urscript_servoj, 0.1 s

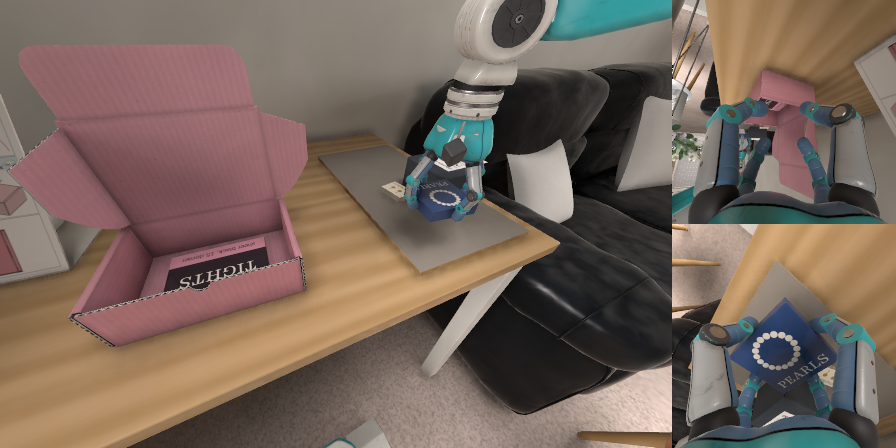R joints 49 75 -63 124 75 -79 70, 356 -326 836, 0 -1 -100, 98 -18 0, 75, tips 0 -45 123, 45 0 123, 0 44 123, -43 0 123. L joints 14 64 -15 124 86 -66 -73, 389 259 906, 25 -60 -76, 46 76 -45, 50, tips 0 32 123, 31 0 123, 0 -32 123, -32 0 123. Torso joints 432. Base. Head -26 39. Camera 153 -38 1035, 69 -34 -63, -44 -90 0
servoj([0.8586, 1.3059, -1.1051, 2.1603, 1.3065, -1.3721, 1.2262]) # right
rq_move(103) # right
set_thumb([0.000, -0.045, 0.123]) # right
set_index([0.045, 0.000, 0.123]) # right
set_middle([0.000, 0.044, 0.123]) # right
set_ring([-0.043, 0.000, 0.123]) # right
servoj([0.2401, 1.1225, -0.2536, 2.1704, 1.5031, -1.1486, -1.2823]) # left
rq_move(154) # left
set_thumb([0.000, 0.032, 0.123]) # left
set_index([0.031, 0.000, 0.123]) # left
set_middle([0.000, -0.032, 0.123]) # left
set_ring([-0.032, 0.000, 0.123]) # left
set_torso([0.432])
set_base([0.000, 0.000, 0.0000])
set_head([-0.4580, 0.6870])

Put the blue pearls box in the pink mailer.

servoj([0.9042, 1.3443, -1.0631, 2.1950, 1.3866, -1.4200, 1.2275]) # right
rq_move(133) # right
set_thumb([0.000, -0.036, 0.122]) # right
set_index([0.025, 0.000, 0.120]) # right
set_middle([0.000, 0.025, 0.120]) # right
set_ring([-0.025, 0.000, 0.120]) # right
rq_move(153) # left
set_index([0.032, 0.000, 0.123]) # left
set_middle([0.000, -0.031, 0.123]) # left
set_ring([-0.031, 0.000, 0.123]) # left
set_base([0.000, 0.000, -0.0001])
set_head([-0.4558, 0.6868])
